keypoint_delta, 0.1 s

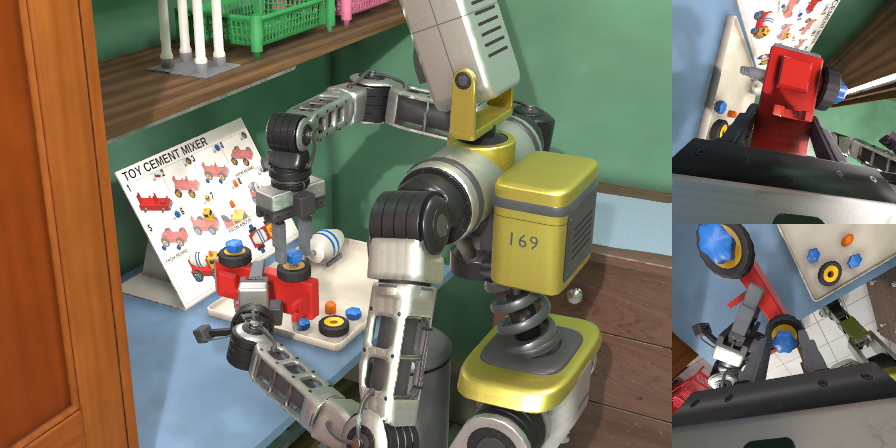R -81 686 1527, 0 100 0, 75 0 66, 40. L -143 766 1558, 1 0 100, 0 -100 0, 70. Base. Camera 913, -1 38 92, 100 1 0

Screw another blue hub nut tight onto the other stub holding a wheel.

R500501500523500484477500516 L500500500500509500500489500 B500500500
